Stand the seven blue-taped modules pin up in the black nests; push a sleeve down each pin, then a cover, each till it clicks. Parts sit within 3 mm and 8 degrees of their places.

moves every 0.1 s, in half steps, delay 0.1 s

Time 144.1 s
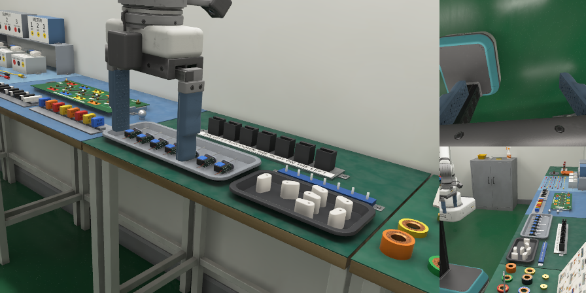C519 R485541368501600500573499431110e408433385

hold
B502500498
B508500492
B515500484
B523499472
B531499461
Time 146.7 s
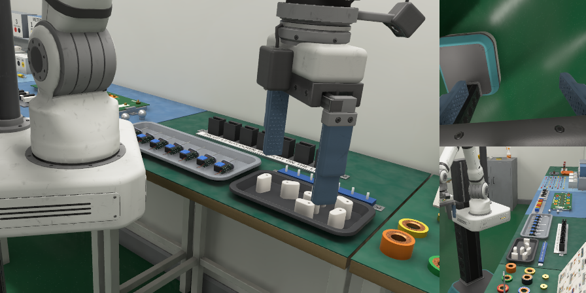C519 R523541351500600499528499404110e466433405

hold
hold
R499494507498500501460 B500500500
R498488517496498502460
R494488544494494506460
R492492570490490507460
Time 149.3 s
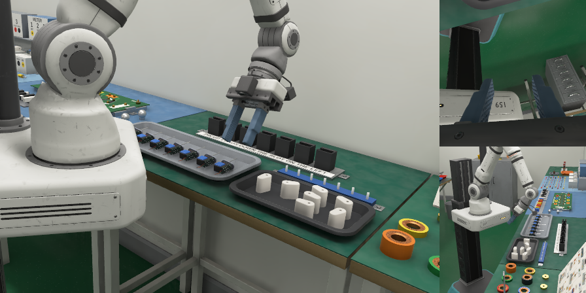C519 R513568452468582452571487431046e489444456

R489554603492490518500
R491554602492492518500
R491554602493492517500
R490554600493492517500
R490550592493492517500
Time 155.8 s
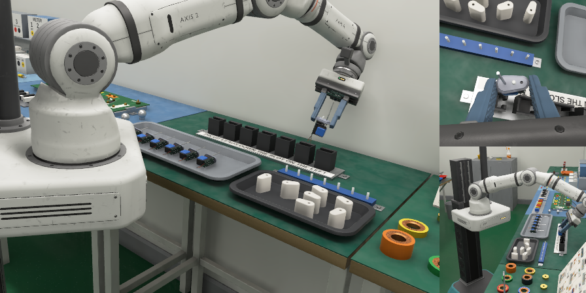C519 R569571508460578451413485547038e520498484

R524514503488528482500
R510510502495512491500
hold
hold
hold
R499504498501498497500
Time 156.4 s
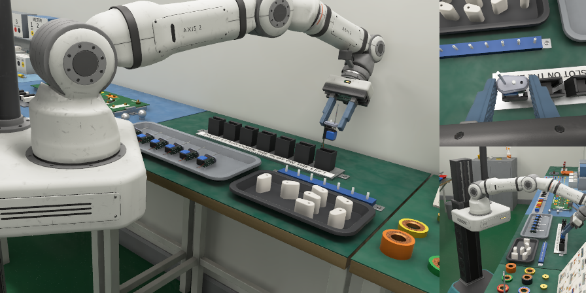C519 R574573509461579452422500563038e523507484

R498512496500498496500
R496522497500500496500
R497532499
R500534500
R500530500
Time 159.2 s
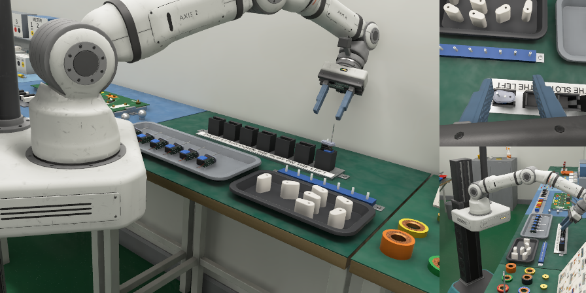C519 R568565509463579451412487547047e518494484

R419498498532424555500
R420500500532426555500
R420504500533426557500
R421508497533426557500
R422516499534428559500
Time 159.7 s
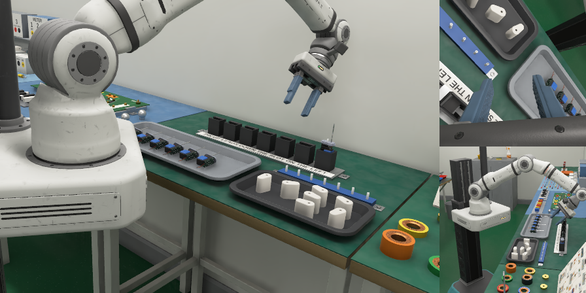C519 R548563508460575447421443478047e509479484

R422522499536430558500
R419530498537430560500
R419536498537430560500
R420544500535432561500
R422548499536432563500
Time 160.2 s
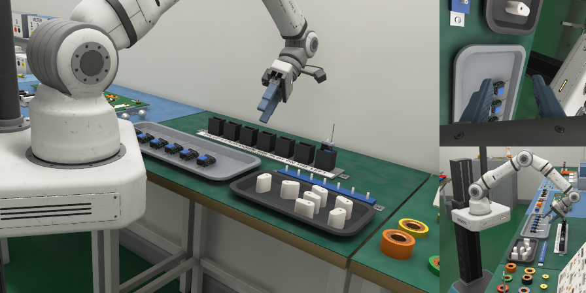C519 R528570507458571443487433427047e501473487

R422552499536434563500
R422556499538434563500
R422558499538436563500
R424556498538438562500
R440550498528452548500
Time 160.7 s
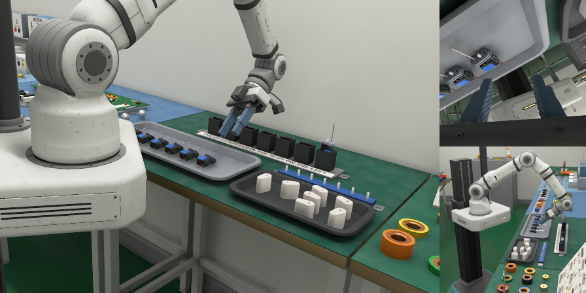C519 R509583507456566439561472426047e496476494

R462540497520470533500
R484522500508486516500
hold
hold
hold
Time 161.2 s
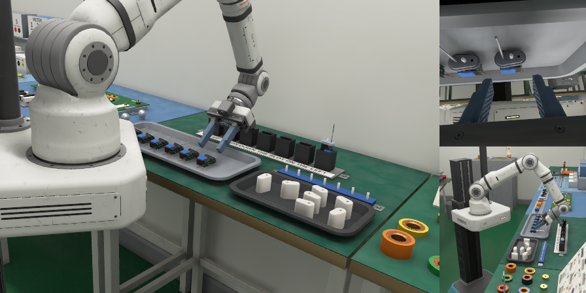C519 R500592507455563437582500442047e494480499

hold
hold
R498512501
R498524501
R500532500
R500530500
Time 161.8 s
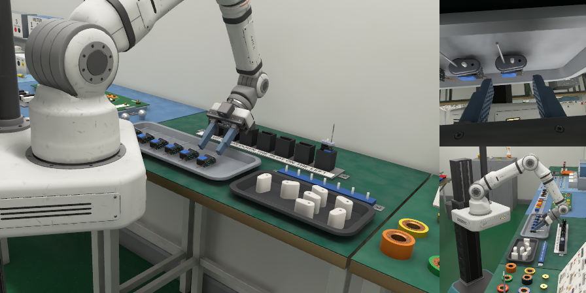C519 R499594507455563437581500442047e494481500

R500524500502498499500
R500518500
hold
hold
hold
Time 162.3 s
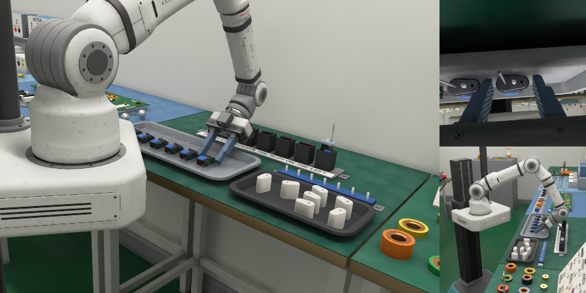C519 R500600507456564437582500443047e495485501

R500500500500500500484
hold
hold
hold
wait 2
R498486501500500500504
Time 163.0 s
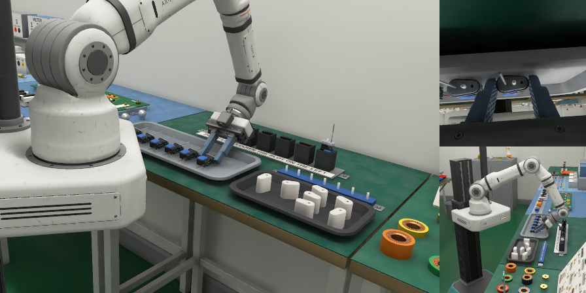C519 R500600507456564437582500443037e495485501

R500468500500502500500
R503436501498504496500
R510414502493510490500
R531414506482530471500
R552430508470550453500
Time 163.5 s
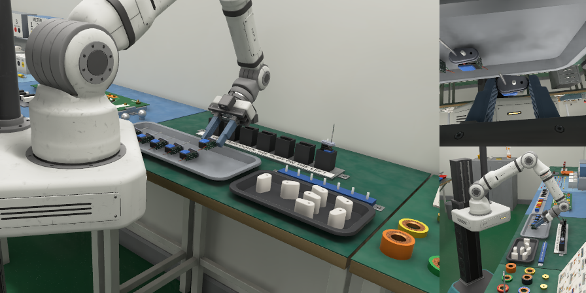C519 R501586507456564437579494438038e493477498

R566452510463562440500
R567466512462564437500
R566478512462566437500
R566482512462568438500
R567486512462568438500
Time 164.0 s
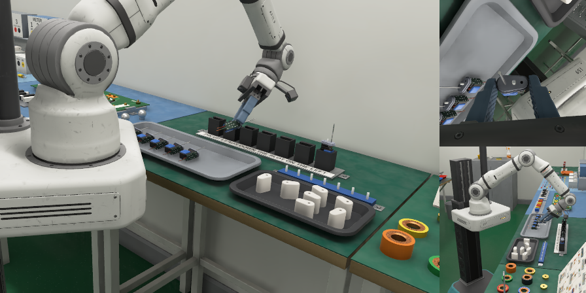C519 R517576510457568441520443420038e497474492

R567486512463568440500
R565486511463570440500
R566488512464570442500
R567488512463572443500
R567490512463572443500
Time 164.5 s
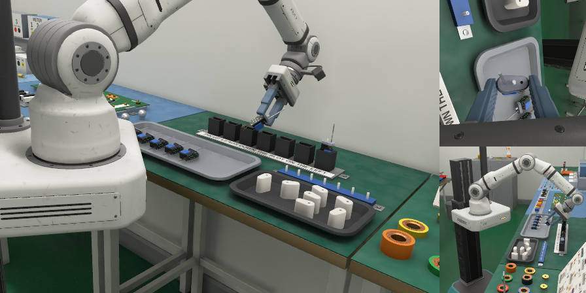C519 R534572513458572445444432453038e503478490

R566490510463572443500
R565492511465572444500
R566496512466574445500
R566500512466576445500
R563502512468572449500
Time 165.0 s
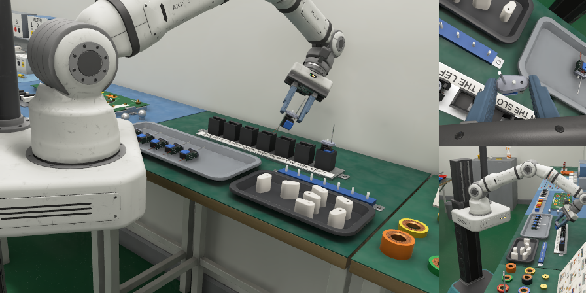C519 R551570516459576449409465521038e511487489

R558502510471566454500
R540508506479546468500
R522514504488528482500
R508510502494512492500
R502502499498504496500
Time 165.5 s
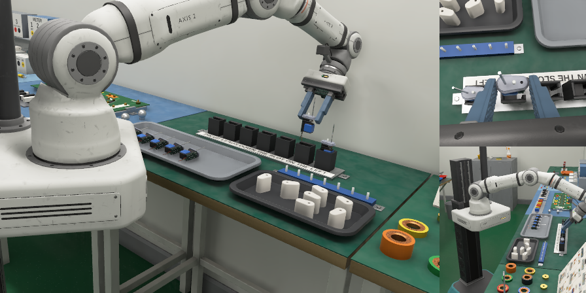C519 R562572518461578452422498562038e516499489

hold
R500498500
hold
hold
R500508500
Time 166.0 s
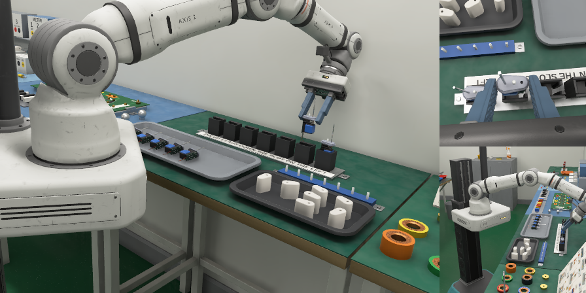C519 R562573518461578452422499562038e517500489

R500516500502500499500
R501526502
R501530502
R498532501
R500530500
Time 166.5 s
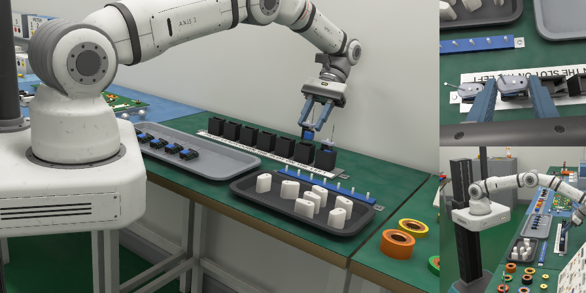C519 R562578518461579452422499562038e517502489

R500526500
R499526498
R500524500
R500518500
R500508500
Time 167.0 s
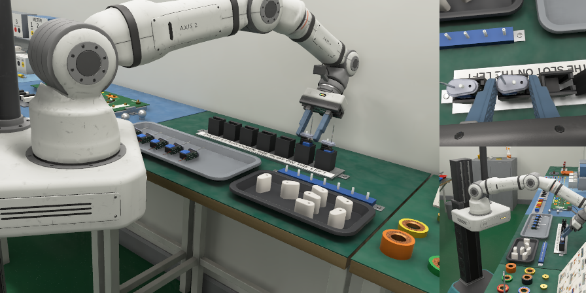C519 R562584518461579452422499562038e518506490

R500502500
hold
hold
R500500500500500500510
R500500500500500500509
hold
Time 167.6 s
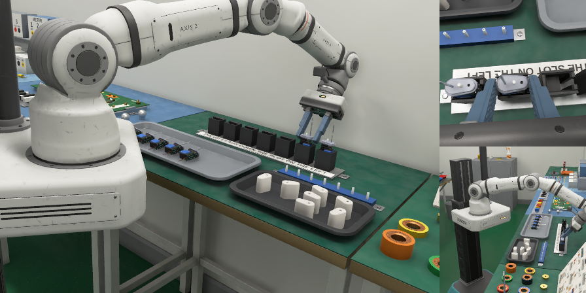C519 R562585518461579452422499562042e518507490

hold
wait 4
R500478500
R500452500
R497416499501498502500
R490398498503492505500
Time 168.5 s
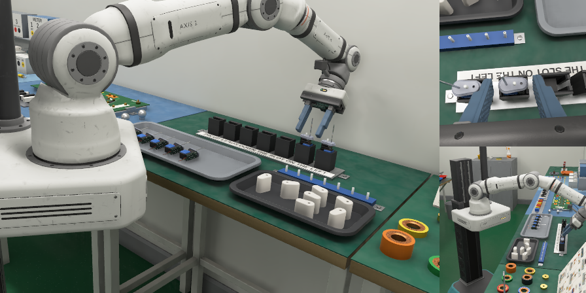C519 R562579518461579452422499562047e518504490

R470408500512472518500
R447438499522450533500
R430470497529434546500
R423488496533428553500
R420498495534426555500
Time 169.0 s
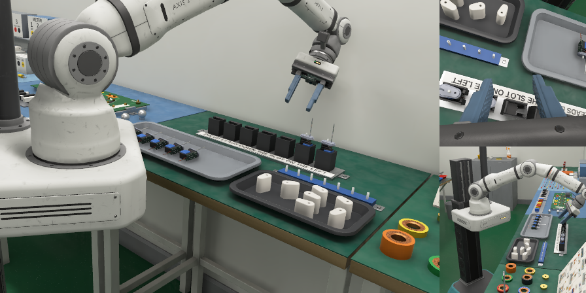C519 R551563518460577450409470528047e511487488

R421500497536426555500
R421502497536426555500
R421508497537428557500
R421516497537430557500
R423522496538430559500
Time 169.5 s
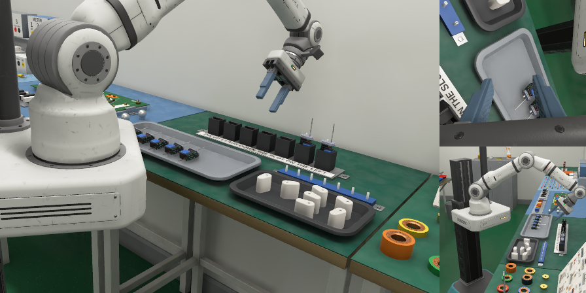C519 R531564517457573446438433459047e502476489

R423530496538430559500
R422538499541432560500
R421544497541432560500
R423548496541432560500
R423552496539434561500
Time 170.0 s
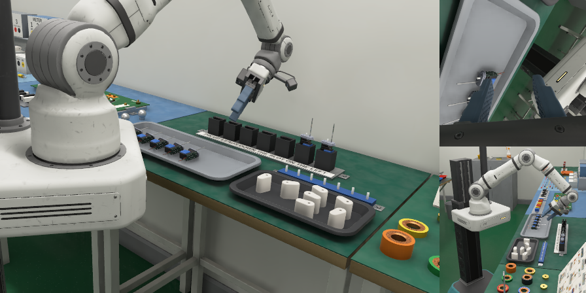C519 R511573516454569443512442419047e495473493

R423556496540434562500
R421558497542436561500
R426556497541440560500
R442548497532454547500
R462538497521468532500
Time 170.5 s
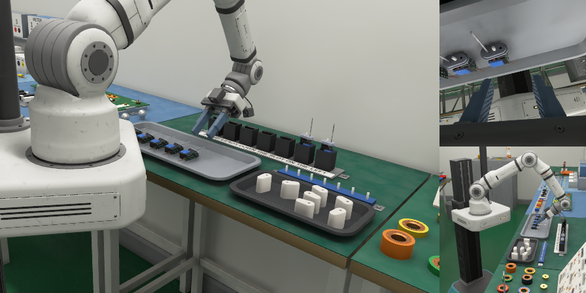C519 R492588515452564440574493433047e489477500

R481522499511484517500
hold
hold
hold
hold
R499512503
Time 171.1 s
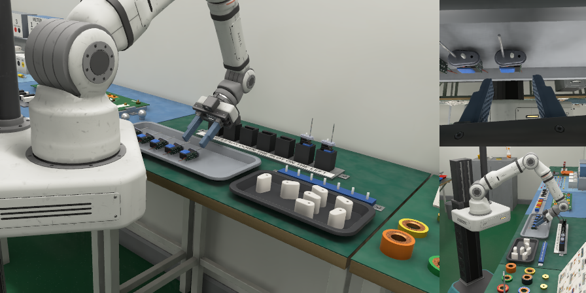C519 R489592515452563440581505441047e488480503

R499524503
R498532501
R498530501
R498524501
R498518501
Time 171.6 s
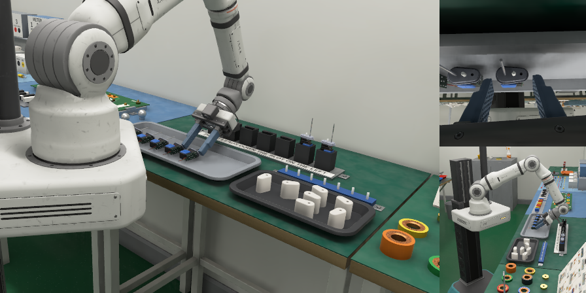C519 R488598515452563440581505441047e489484505

R500510500502500499500
hold
hold
R500498500500500500484
R500500500
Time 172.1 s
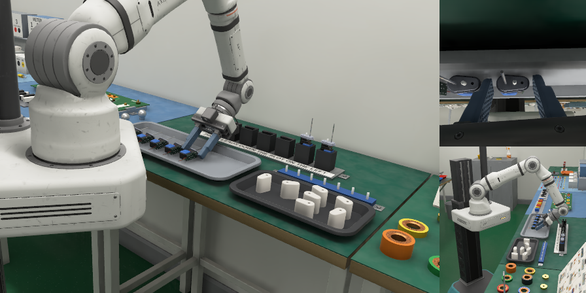C519 R488600515452564440581505441047e489486505

hold
hold
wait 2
R499488498
R500470500500500500504
R503438501499502498500
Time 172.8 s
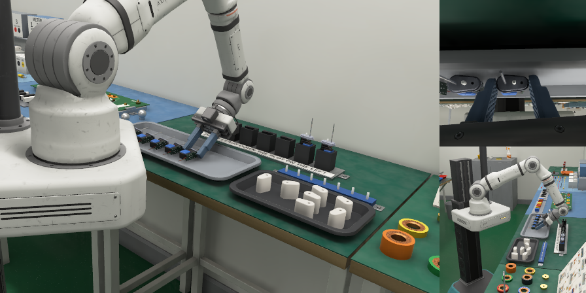C519 R488599515452564440581505441037e489485505

R508416502494508492500
R530414505481528474500
R550428509468548453500
R566450512460560442500
R568464513458564439500
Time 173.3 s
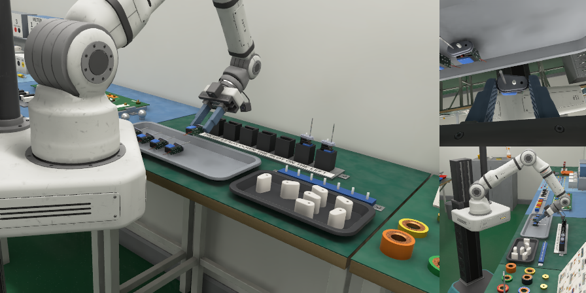C519 R494581516452565441568485428037e488474498

R566476512458564439500
R567480514458566439500
R567486514459568440500
R568486513459568440500
R567488512462568441500
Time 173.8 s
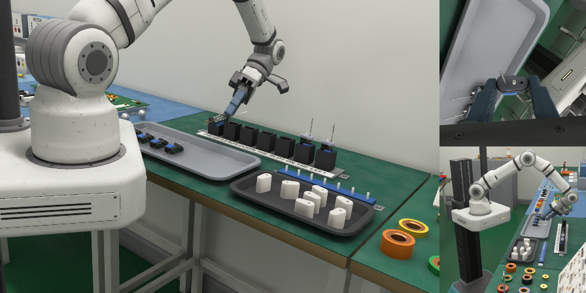C519 R511575520455569444500437422037e494475495

R567488512462568441500
R566488512463570443500
R566488512463572443500
R566490512463572443500
R568492513463572443500
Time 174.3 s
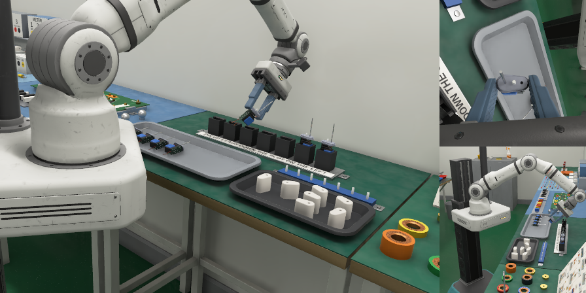C519 R528571523457573447430436468037e501481494

R568496513464574445500
R567500514465574446500
R563502512468570449500
R555504509471562454500
R538508507480544467500
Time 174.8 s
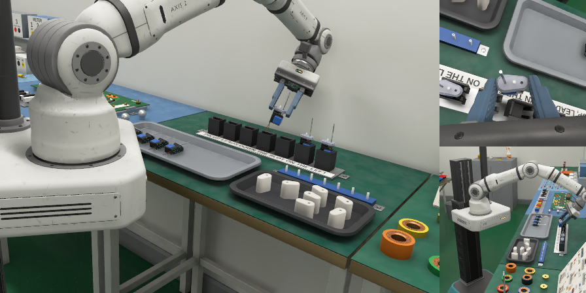C519 R545570526460577451410477537037e508491494

R520512503488526482500
R507510501
R503504501
hold
hold
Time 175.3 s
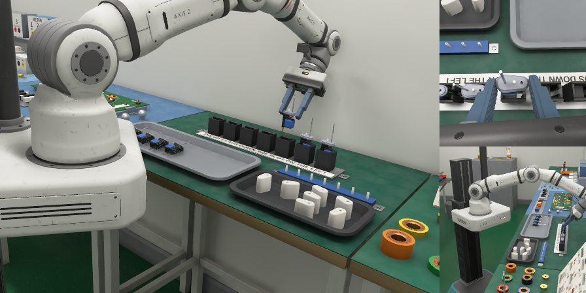C519 R550572527461578452418495558037e511496494

hold
R497506499501500497500
R497516499500498496500
R498526501500498496500
R500532500
R502532499
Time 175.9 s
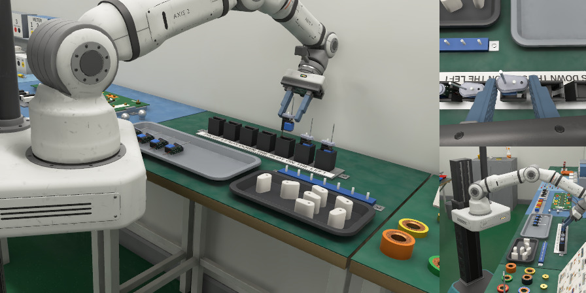C519 R550575528464579451418497557037e510496495

R501530497
R500526500
R498526501
R500524500
R500518500
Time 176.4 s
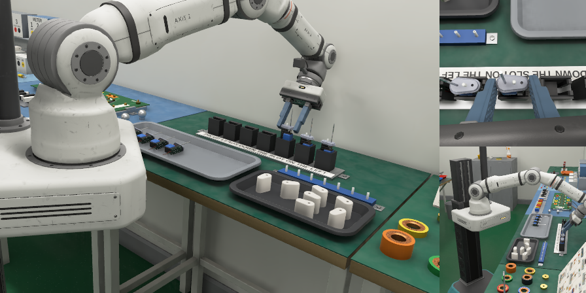C519 R550583527464579451418497557037e511500495

hold
R500502500
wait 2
R500502500500500500510
R500502500500500500509
hold
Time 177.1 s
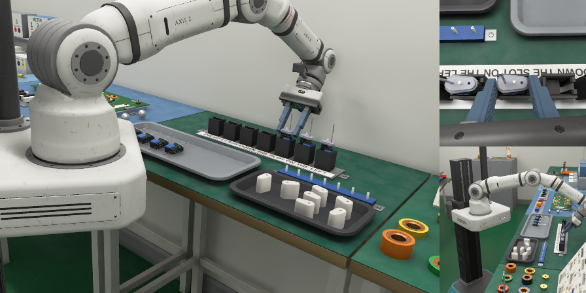C519 R550585528464579451418497557037e511502496

hold
R499498498
hold
hold
hold
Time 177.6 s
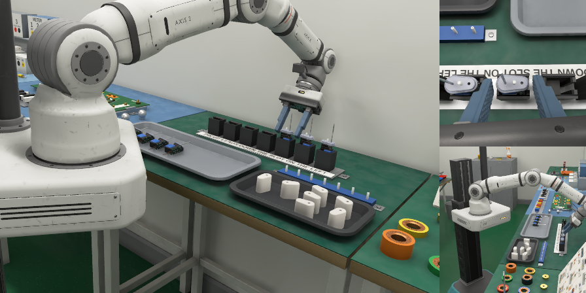C519 R550586527464579451418497557046e511502496

R500478500
R498450501
R498414501
R491398500503492505500
R472410499513472520500
R448438496522448536500
